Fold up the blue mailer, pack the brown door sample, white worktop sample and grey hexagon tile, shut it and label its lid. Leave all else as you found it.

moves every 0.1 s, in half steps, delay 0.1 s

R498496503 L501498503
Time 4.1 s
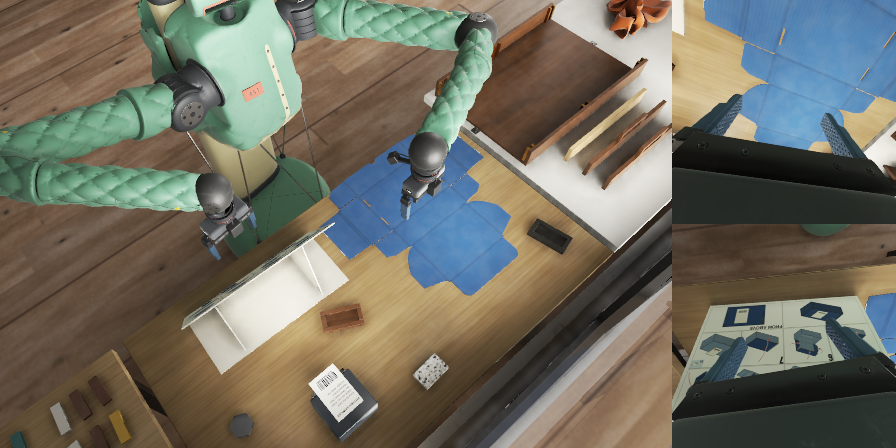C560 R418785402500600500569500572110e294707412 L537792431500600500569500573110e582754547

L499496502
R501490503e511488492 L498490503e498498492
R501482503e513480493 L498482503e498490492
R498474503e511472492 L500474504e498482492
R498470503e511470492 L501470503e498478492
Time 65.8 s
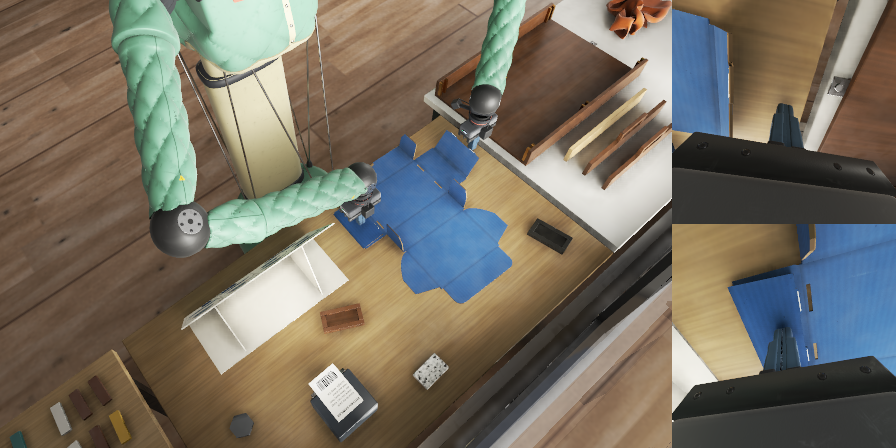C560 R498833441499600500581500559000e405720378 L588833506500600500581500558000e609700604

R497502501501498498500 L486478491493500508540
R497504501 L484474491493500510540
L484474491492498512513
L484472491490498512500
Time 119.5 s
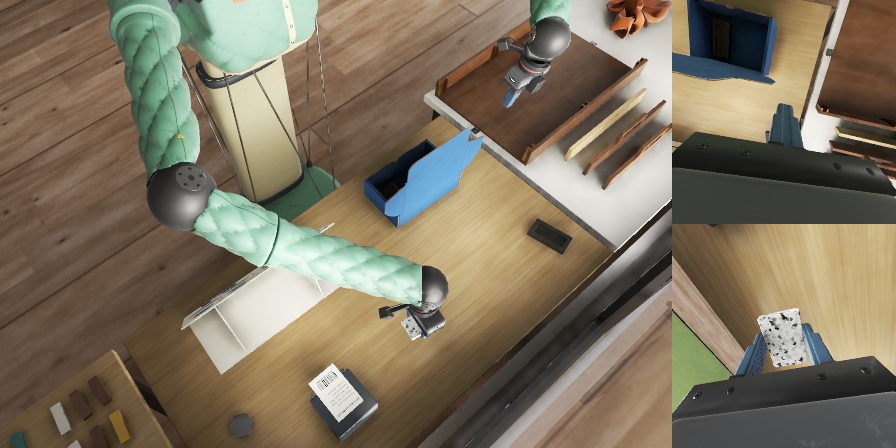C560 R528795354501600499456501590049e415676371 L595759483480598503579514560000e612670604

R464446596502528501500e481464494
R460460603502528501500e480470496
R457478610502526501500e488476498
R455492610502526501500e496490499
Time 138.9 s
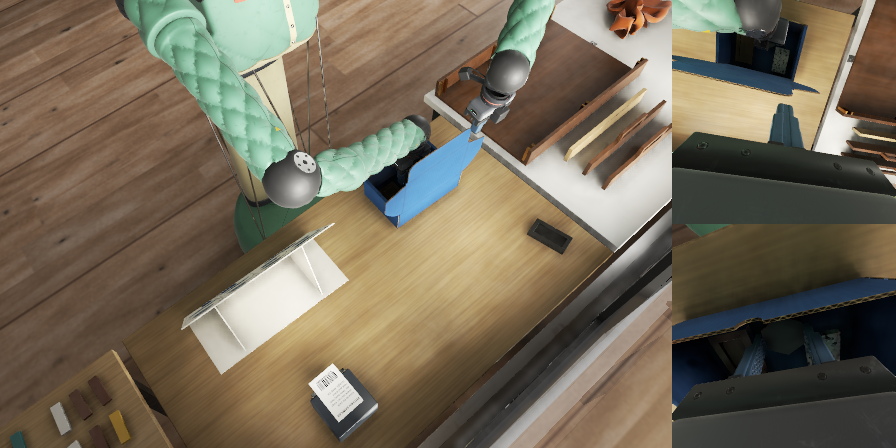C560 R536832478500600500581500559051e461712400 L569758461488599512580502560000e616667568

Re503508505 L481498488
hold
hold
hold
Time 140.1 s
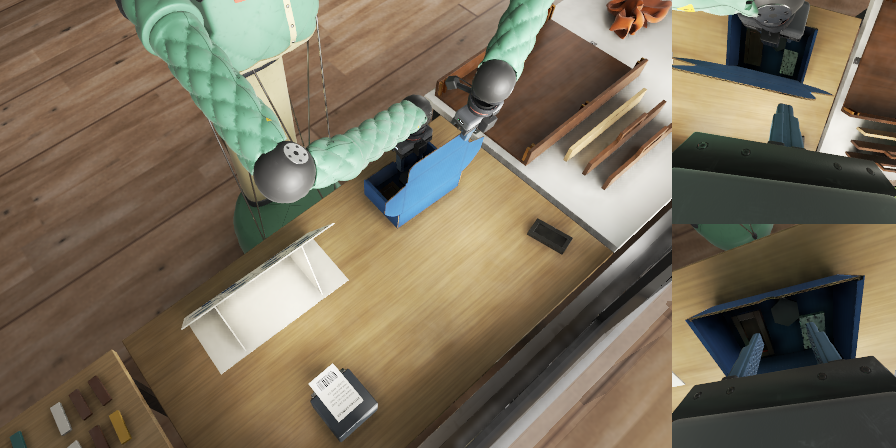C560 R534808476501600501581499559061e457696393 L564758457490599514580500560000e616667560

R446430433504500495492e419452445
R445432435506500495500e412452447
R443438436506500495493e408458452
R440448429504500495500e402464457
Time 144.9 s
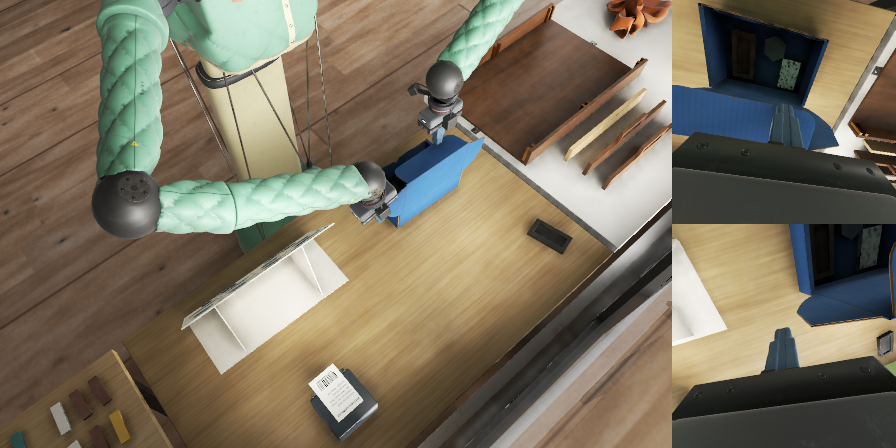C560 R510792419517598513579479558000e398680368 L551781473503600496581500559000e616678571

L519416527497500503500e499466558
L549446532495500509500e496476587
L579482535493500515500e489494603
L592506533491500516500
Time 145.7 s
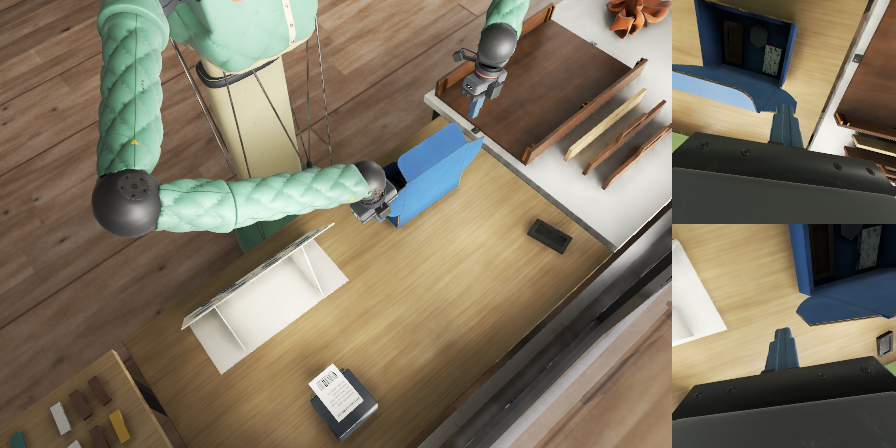C560 R510792419517598512579479558000e397680368 L577770484487598487579518558000e611674607

L552578487487502521500e506520475
L543588478487500523500
L538582478487500521500
L523552488492500512500
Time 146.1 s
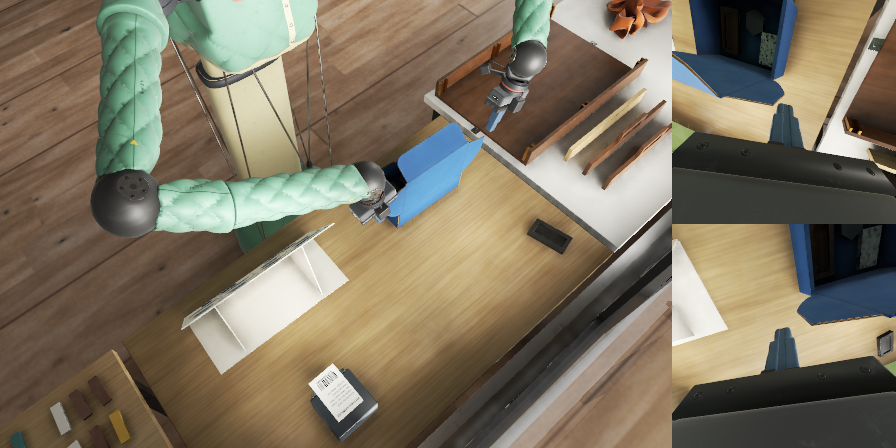C560 R510792419517598513579479558000e397680368 L589785482471593478575536555000e611678608

L506516495
hold
hold
hold
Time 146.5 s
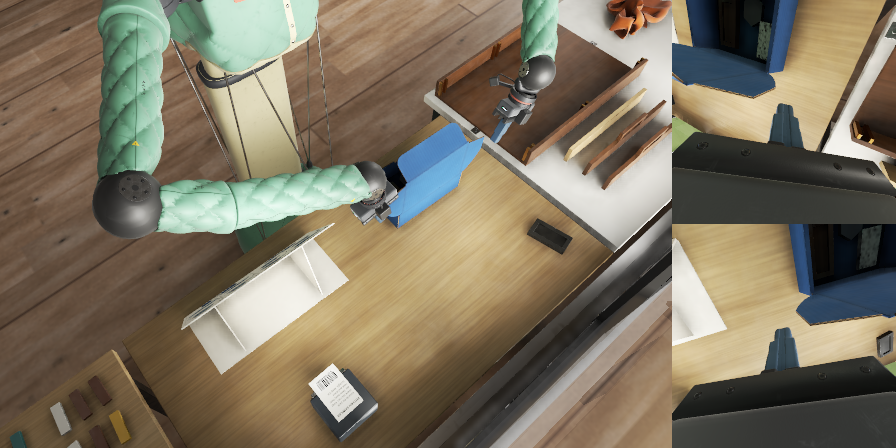C560 R510792419517598513579479558000e397680368 L593793480466591475573542554000e612681606

hold
hold
R499498497
R498498499 L497496501
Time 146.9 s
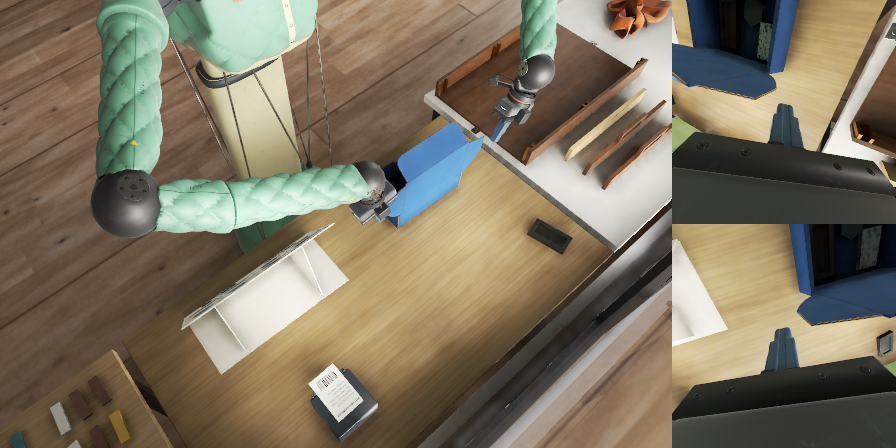C560 R510792419517598513579479558000e397680368 L593792480466591475573542554000e612681605

hold
hold
hold
R507500513508500488500 L483496495
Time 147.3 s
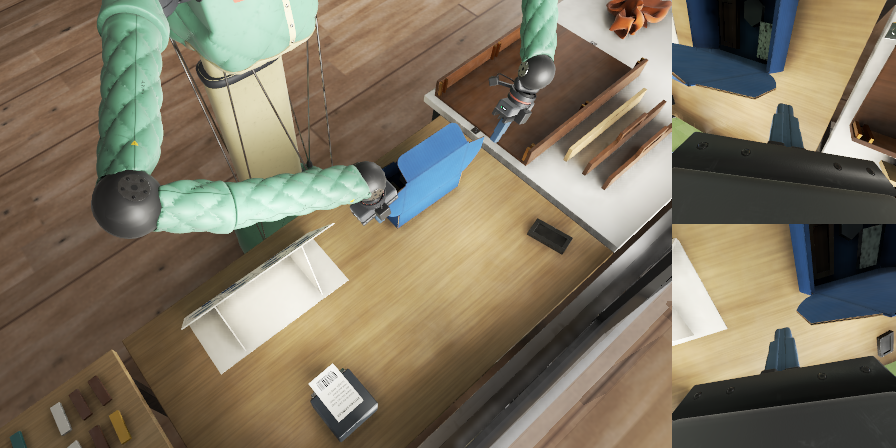C560 R510792419517598513579479558000e397680368 L593792480466591475573542554000e612680605

R515500526516500476500 L469496490499498502500
R509500530518500474500 L466496494
R501500530515500479500e477532501 L470496503
R496498526508500488500 L474496511e503498490
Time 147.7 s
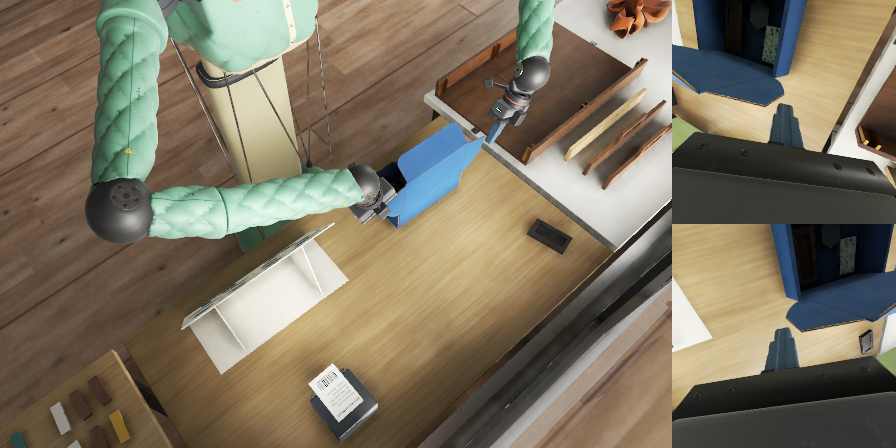C560 R513792423529593521575464555000e391686368 L588792479466590475573543554000e612681604

R494496527504500495500 L476496516
R492496533 L473496519
R490496539 L464496520
R492496546 L455496517
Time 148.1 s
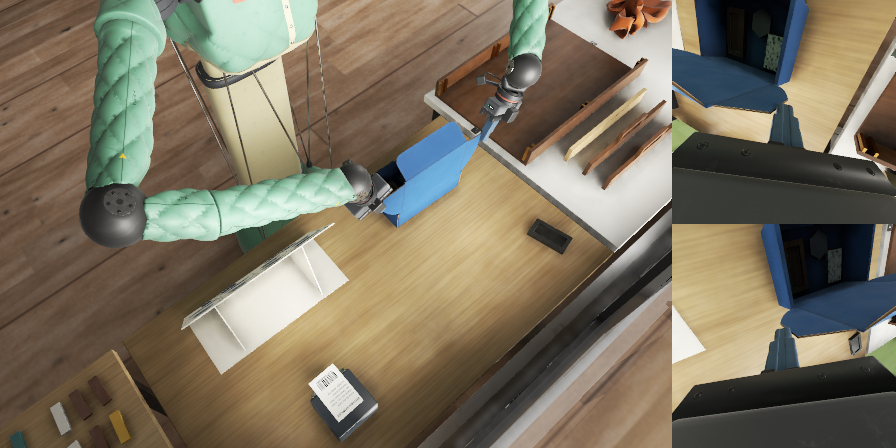C560 R511792429533591524573459554000e389688368 L583792483466591475573542554000e611680608

R498496552 L448496513
R505496552 L445496508
R511496552e542510505 L444496499
R523496547 L445496489
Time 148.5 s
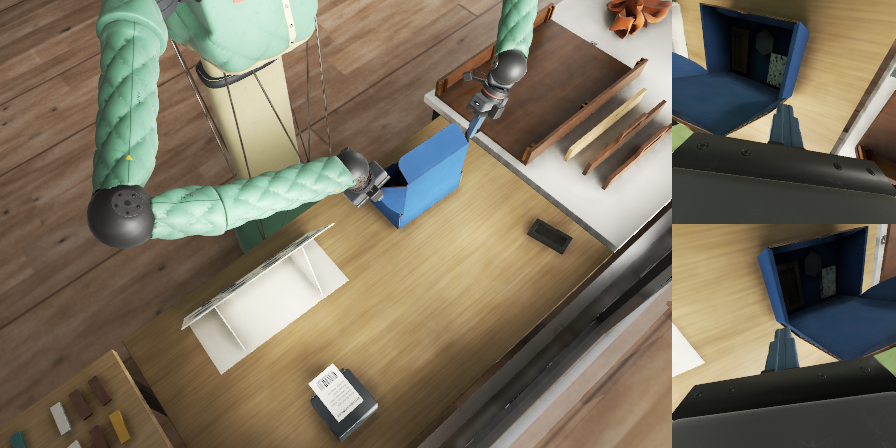C560 R511792439534591525573458554000e393691368 L573792485466591475573542554000e611681608

R531496541 L450496480
R536498532 L456498472
R538498520 L466498468
R520498508 Le508500461
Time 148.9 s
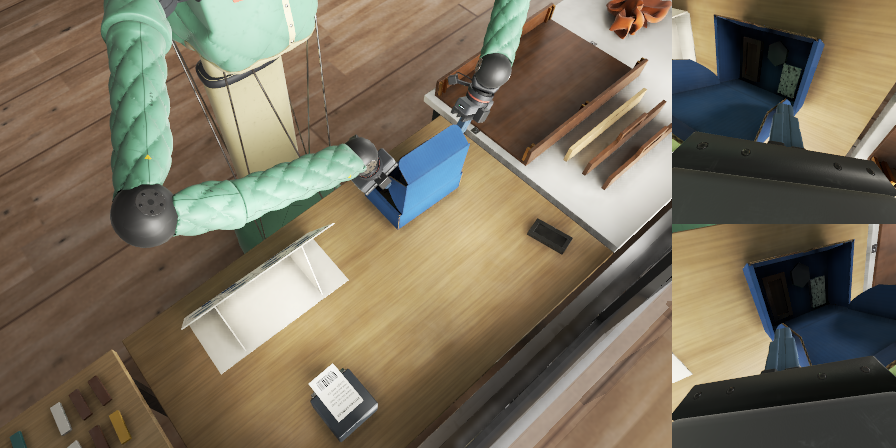C560 R518792447534591525573458554000e403693370 L564792481466591475573543554000e613682601

R497498501 L498498499
R462498482e471488493 L525496527
R436498463e438486489 L550496547
R440496444e434482490 L568496538
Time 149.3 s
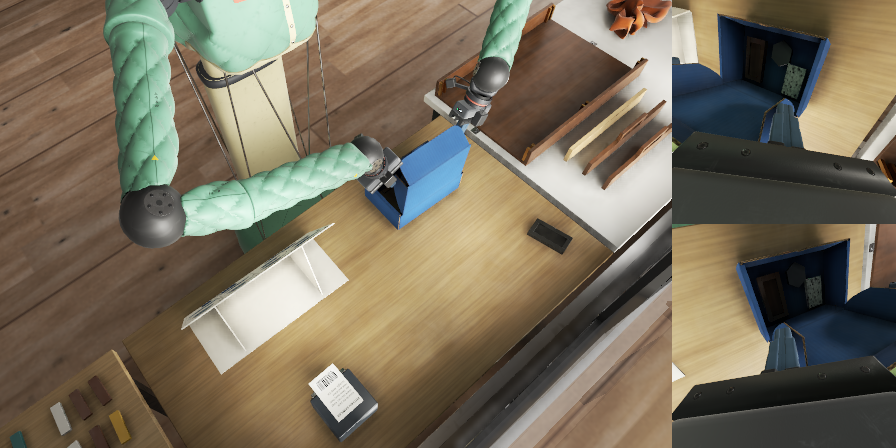C560 R518792446534591525573458554000e401693369 L566792481466590475573543554000e612681603

R464498434e454484494 L570496511
R504500447502502501500e496490499 L547498477
R539502470501504503500e537500503 L515502452502498501500
R557500484501504503500e557502505 L496502440504496501500
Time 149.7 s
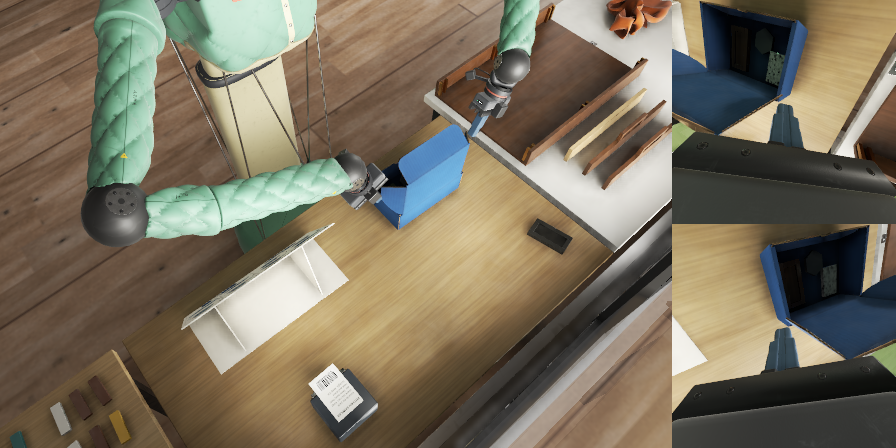C560 R510792434534591525573458553000e390689368 L578791484466590474572543554000e611680608

R554500490 L492500445502494501500
R530496497500502500500 L491496468
hold
hold
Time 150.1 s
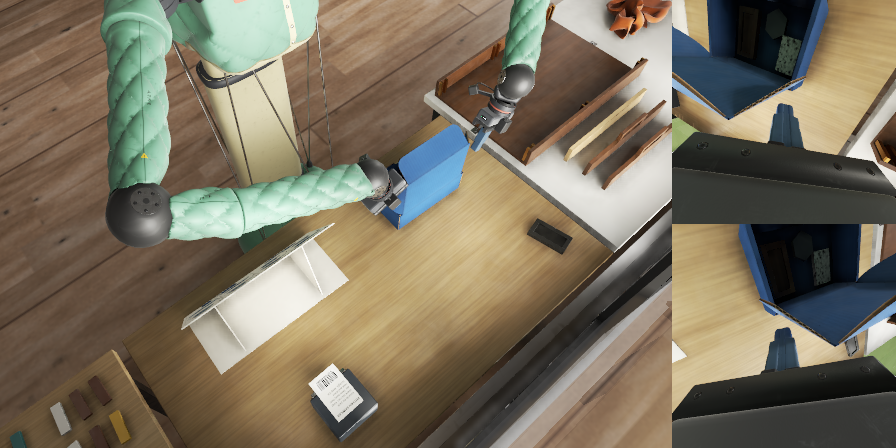C560 R522793431533591525575458551000e399689369 L579793473466590475570543557000e614681598

hold
hold
hold
R501502498 L501500498
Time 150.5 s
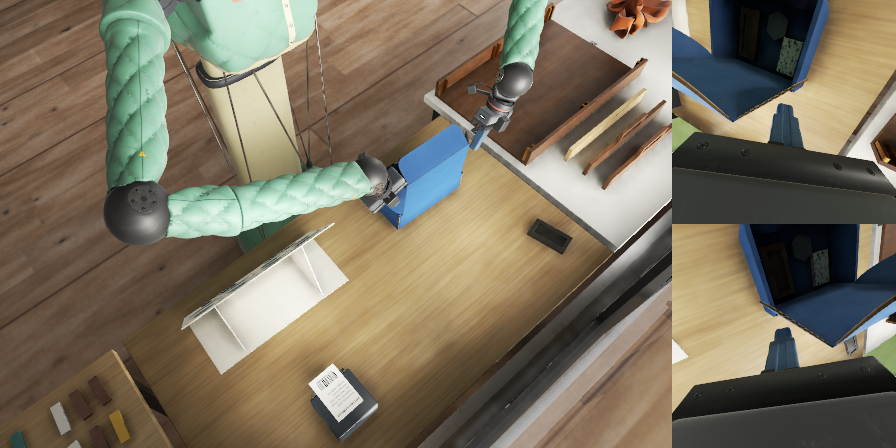C560 R521792432534591525575458551000e398689369 L578792474466590474571543557000e613681598

L503500499
R497498501
hold
hold
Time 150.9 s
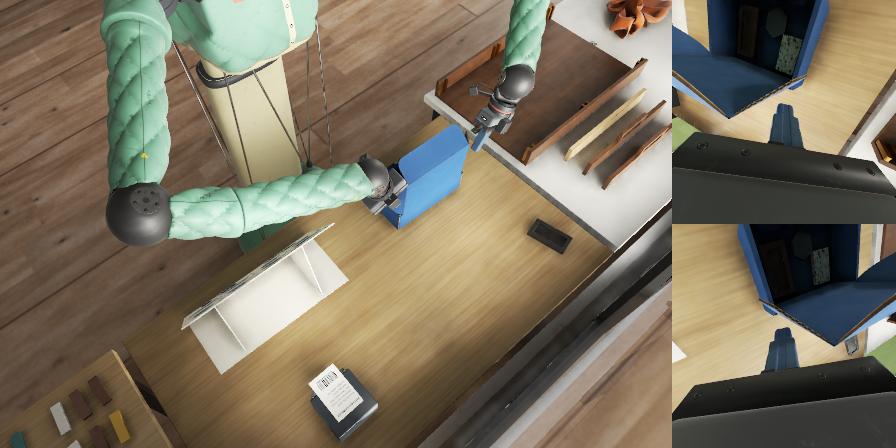C560 R522793431533591525575458551000e399690369 L579793473466590474570543557000e614681597

hold
R502498507502506501500 L489496495504496501500
R505498512504510501500 L482496490506492502500
R504498514 L477496493504494501500
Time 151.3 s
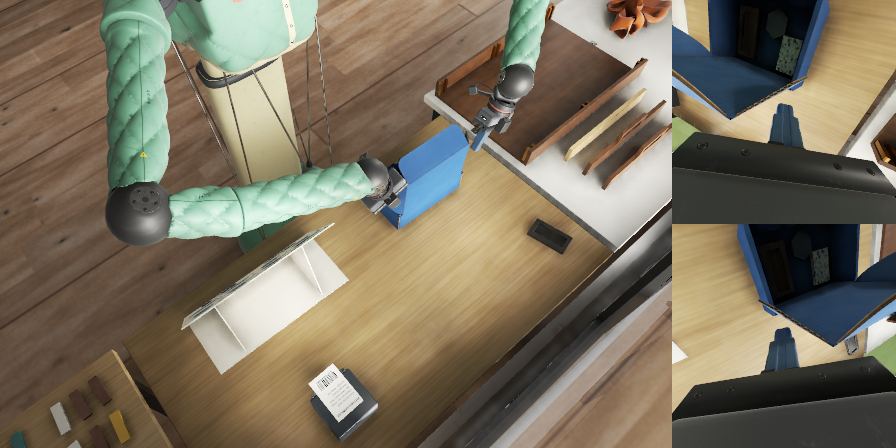C560 R522792432534591525576458550000e399690369 L578792473466591475570542558000e614681597

R504496514 L478496497
R506496514 L478496497
R510496514 L479496493
R511496512501502498500 L480496490
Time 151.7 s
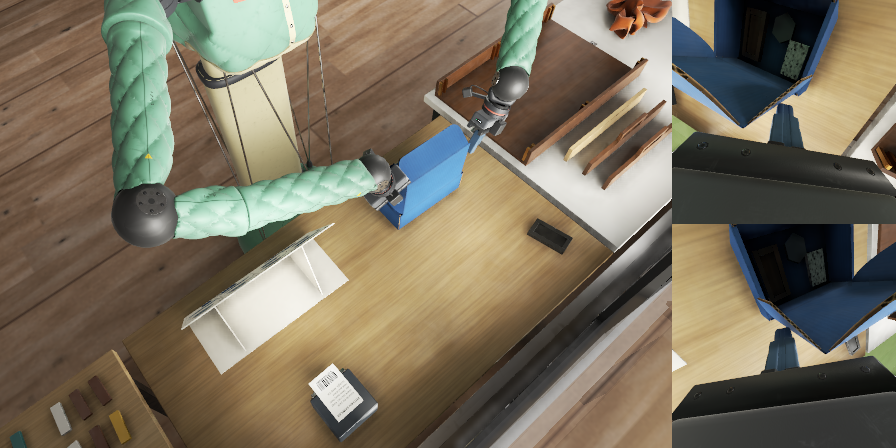C560 R523792434534591525578458547000e401691369 L574792472466591476568542561000e614681595

R509496511 L482496492
R496498520e518502503 L477498505
R484502531e513508504 L472500523
R475508540e505518504 L465506533
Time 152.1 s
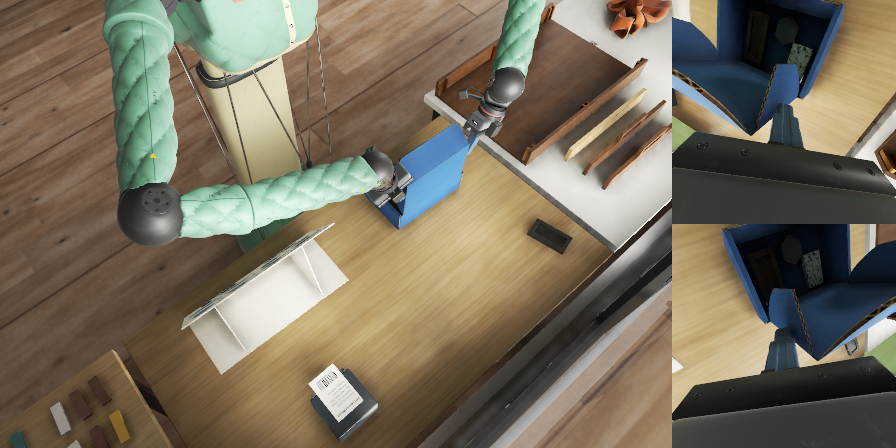C560 R524792436534591524578458546000e403691370 L572792471467591476568541561000e614682594

R471514545e503526505 L461514538
R472524548e506530506 L461522538
R475530547 L461530536
R476540545 L462540534
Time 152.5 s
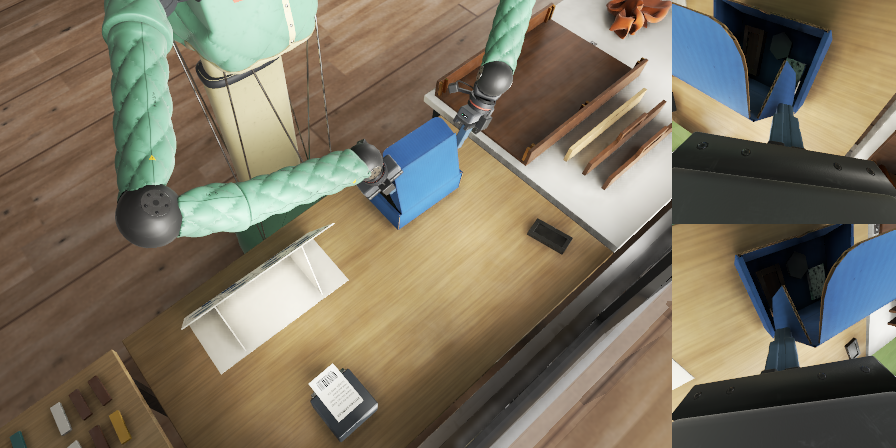C560 R519795444535591524578458546000e401694370 L566795479467591475568541561000e613682599

R477546541 L463546530
R481550534 L468550523e502520480
R487552527 L473550519e503518476
R491546522 L479546514499500502500
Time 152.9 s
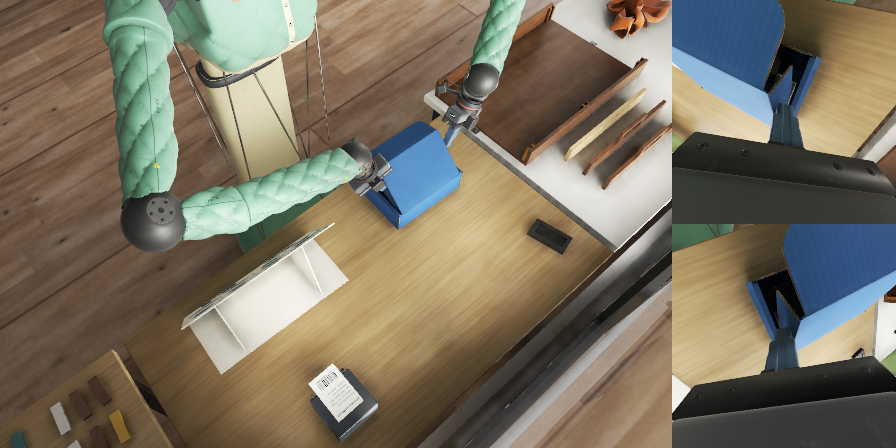C560 R513804451534591524578458546000e400703371 L561803486467591476568541561000e613685600

R493536517 L482536509
R492518506 L493518508
R484500499e499492497 L506498508
R458474500498498499500 L535472502499508502500
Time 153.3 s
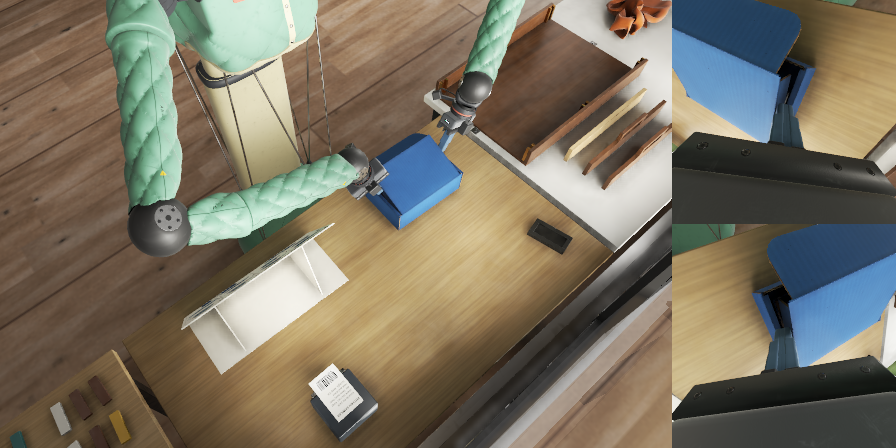C560 R511811454534591524578458546000e400709373 L559811488466591475568541561000e613688599

R438454512494500500500 L559450487499516502500
R436452539485500502500 L563450459501524503500
R448464567479500502500e521514507 L552462433501532503510e516494423
R465472585474500502500e560526515 L543470417501536504507e517500398
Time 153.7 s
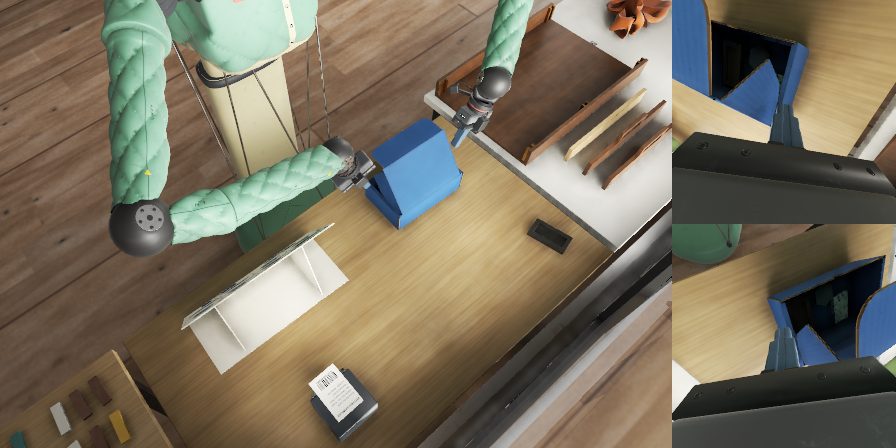C560 R501804457534592520578461549000e393706371 L569804486463590479573542554000e613685601

R481474586472500504500e590528522 L528472417501538504523e516504394
R515474578470500503500e625524531 L490476432501538504500e510508402
R547474569468500502500e652516543 L452478445501536504540e507510406
R568474565468500502500e665508554 L424478455501536504540e500510406
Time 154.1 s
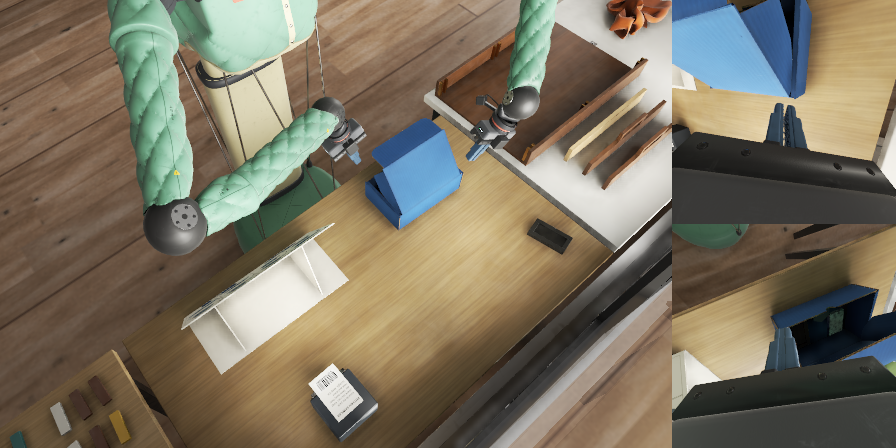C560 R498799474532595501579473555000e410712376 L575798469455589491583545532004e615684582

R573476561468500502500e659500562 L410478459501536503540e499510401
R573476556470500503500e648494569 L406480460501536503527e496512400
R569476553470502501500e636490574 L400480456501538504532e494514393
R543486530481502500500 L406482458501538504500e487514393
